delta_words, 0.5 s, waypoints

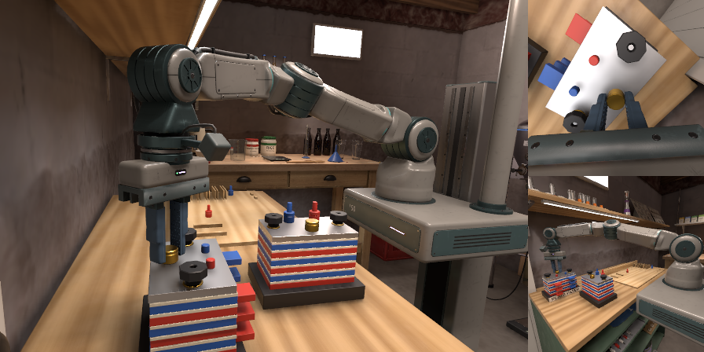R -122 177 424, 0 100 0, -53 0 -85, 24. Base. Camera 1180, 1 17 99, 100 -4 0

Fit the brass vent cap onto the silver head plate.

R down 2 cw 65 close 12 B500500500
